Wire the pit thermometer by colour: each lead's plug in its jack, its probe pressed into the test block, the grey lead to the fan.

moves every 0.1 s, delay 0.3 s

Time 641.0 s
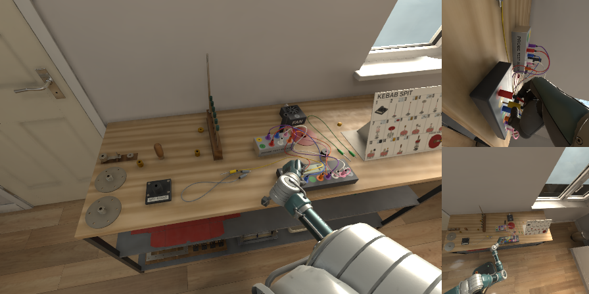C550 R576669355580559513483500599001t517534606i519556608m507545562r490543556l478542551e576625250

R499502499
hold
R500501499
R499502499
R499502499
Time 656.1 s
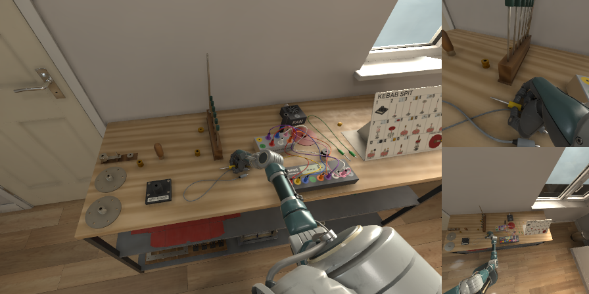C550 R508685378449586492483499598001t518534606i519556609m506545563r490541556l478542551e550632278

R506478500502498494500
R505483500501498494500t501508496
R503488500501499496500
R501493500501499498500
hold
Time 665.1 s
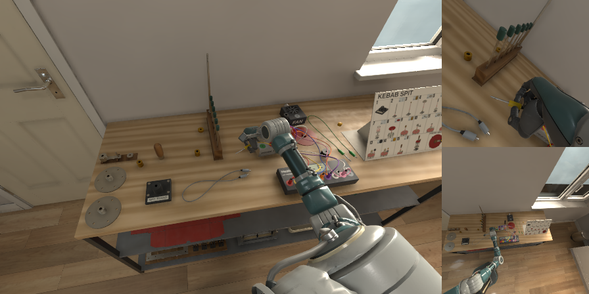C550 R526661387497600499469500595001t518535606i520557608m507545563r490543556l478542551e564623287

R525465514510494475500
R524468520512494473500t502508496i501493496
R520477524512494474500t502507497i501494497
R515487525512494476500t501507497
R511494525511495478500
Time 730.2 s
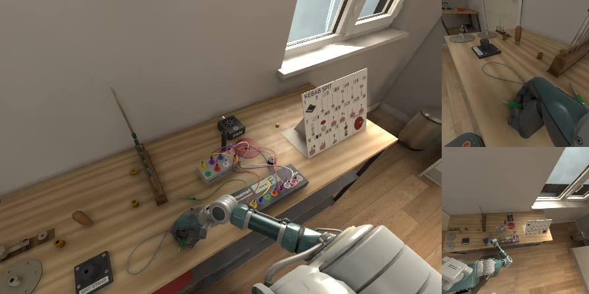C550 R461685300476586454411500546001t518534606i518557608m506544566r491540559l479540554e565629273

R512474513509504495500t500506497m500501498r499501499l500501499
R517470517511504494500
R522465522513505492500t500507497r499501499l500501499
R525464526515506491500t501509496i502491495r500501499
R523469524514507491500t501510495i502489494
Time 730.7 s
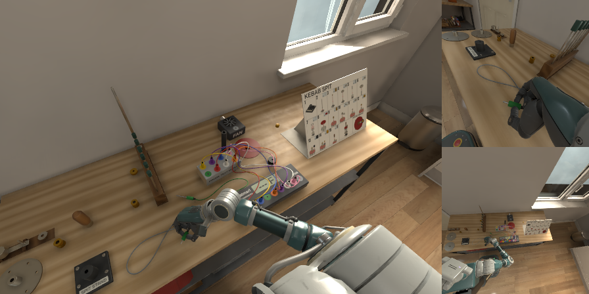C550 R466674305480592466414500551001t518534606i518557608m506545563r490541557l478542552e571625273

R520478519511505492500t501512494i502488493r500501499
R517483516509504493500t502513493i503487492
R517484516509504494500t501509495i501491494
R517483516510504493500t502506497i497493496
R518484516510504493500r500501500
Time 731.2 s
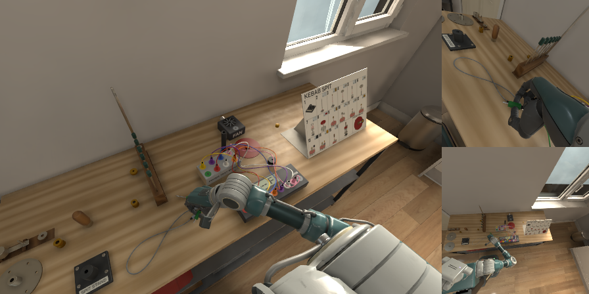C550 R478661317492599488419500559001t516534606i523556608m506545562r490543556l478542551e577620276

R518484516509505492500
R519485516509505492500
R527482520513506489500e508492502
R536480523517508485500
R543480523518509483500
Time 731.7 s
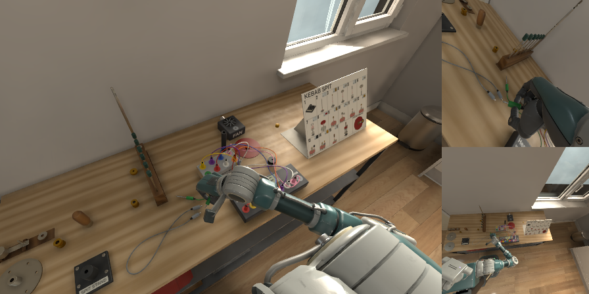C550 R487654326502600502424500565001t517534606i519556608m506545562r490543556l478542551e580617277

R546484519518509482500t501508496i502492495
R550489514517510481500t501510495i502491494
R552494508517510481500t501511494i502489493
R553500502515509481500t502513493i502488492
R552507497514508481500t502514492i502487491
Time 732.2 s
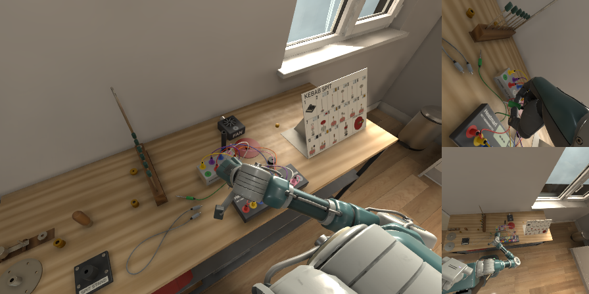C550 R508645337530592527434500575001t517534606i519556608m506545562r490543556l478542551e586612277

R549514493512507483500t502515492i501486491
R543519491510506485500i502486491
R535524490507505488500t502513493i501487492e510492484
R527528490505504491500t502512494i501489493e505498486
R519529492504503494500t502507497i501493497e501502488
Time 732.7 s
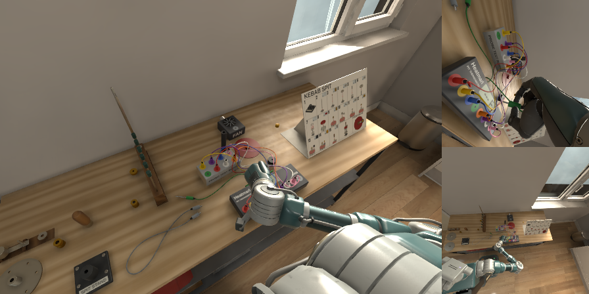C550 R535647337560570539446500584001t517535606i520556608m506545562r490543556l478542551e595604270

R512528494502502496500t502506497
R505524498501501498500
R500519502i499493496
R496514505t501508497i500492496
R495510507
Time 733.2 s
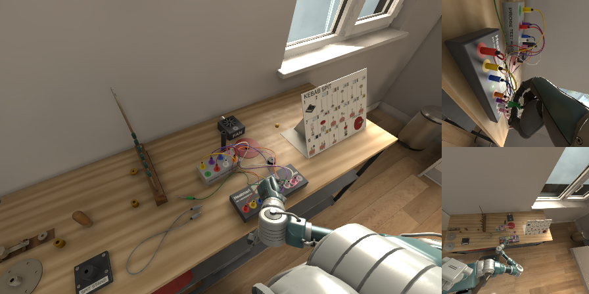C549 R547661334571559539451501587001t517534606i520556608m506545562r490543556l478542551e597603263

R494505508
R494502508
R495501508
R496500507
R496499505
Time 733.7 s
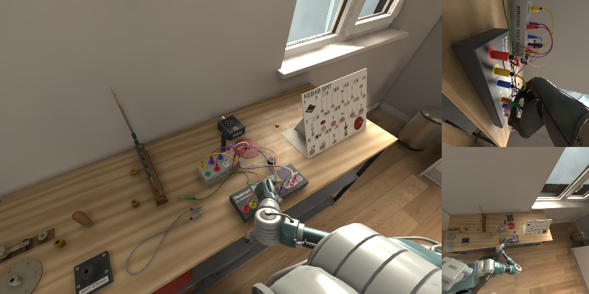C550 R545666337571559540451500587001t518534607i518556608m506545562r490543556l478542551e593608262

R497499502
R498500500
hold
hold
hold
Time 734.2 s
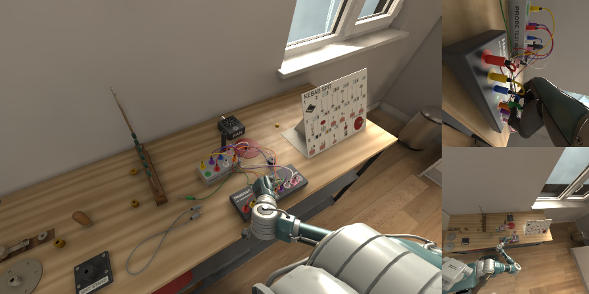C550 R543666340571559540451500587001t518534607i518556608m506545562r490543556l478542551e592610264

R498501499
R497503499
R496504499
R496504499
R496503499
R497503499
R499503499
R499503499
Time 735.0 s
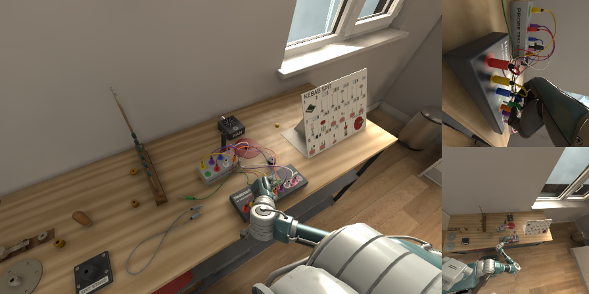C550 R542668340571559540451500587001t518534607i518556608m506545562r490543556l478542551e590612263

R499502499
R499502499
hold
R499502499
hold
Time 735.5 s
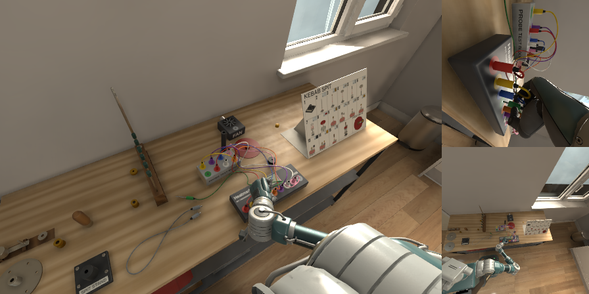C550 R542669340571559540451500587001t518534607i518556608m506545562r490543556l478542551e589613263

R499502499
hold
R499499499t501509496
Rt501510495i502491495
hold
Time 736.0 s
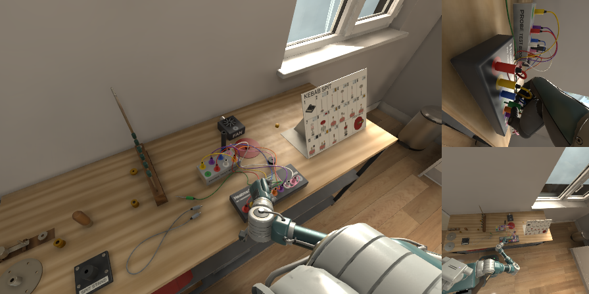C549 R542670340571559540451500587001t517534607i518556608m506545562r490543556l478542551e589613263

R500500499
hold
hold
Rt501508496i501492495
R499501498
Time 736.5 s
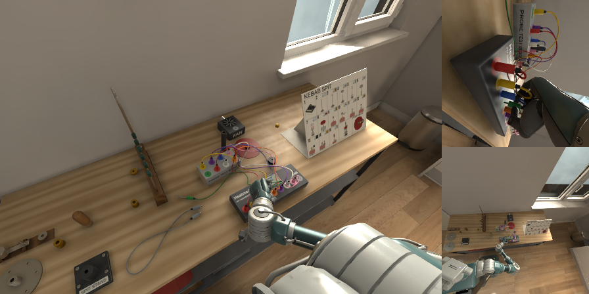C550 R542670340571559540451500587001t517535606i519556608m506545562r490543556l478542551e589613263

R499501497501500500500i501492496
R499502497
R499503498t501509496i502491495
Rt501511495i502489494
Rt502512494i503487493
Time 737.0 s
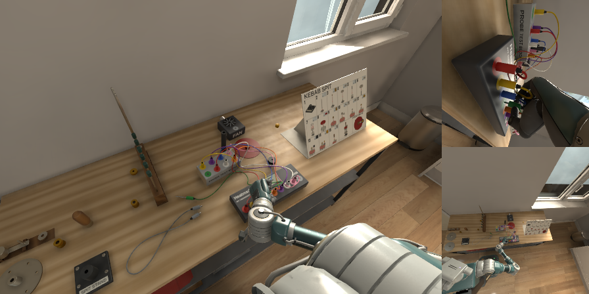C550 R541670339571559540451500587001t517535606i518556608m506545562r490543556l478542551e589613262

Rt502514493i503486492
Rt503515492i504485491
Rt503516491i504484490
Rt504521487i505480485m500500501
Rt505526482i506476480
R499502498499500500500i506475480
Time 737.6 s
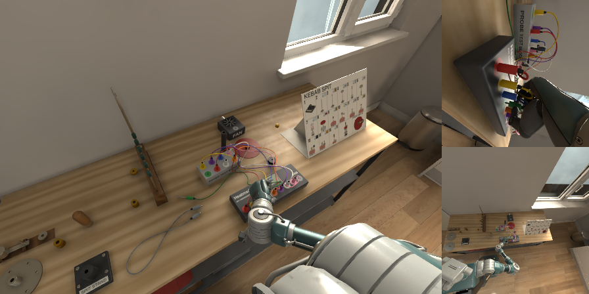C549 R541671339570559540451499587001t517535606i518556608m506545562r490543556l478542551e589614262

R499505497
R500507497
R500508497
R500507497
R500508497
R500509498
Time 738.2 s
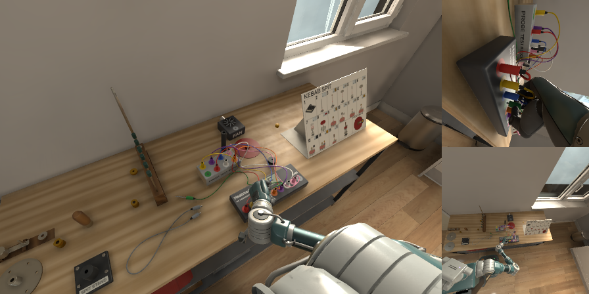C549 R541672339570559540451499587000t517536606i518557609m506545563r490543556l478542551e589614262

R500509497
R500510497
R500511497
R500511497
R500510497
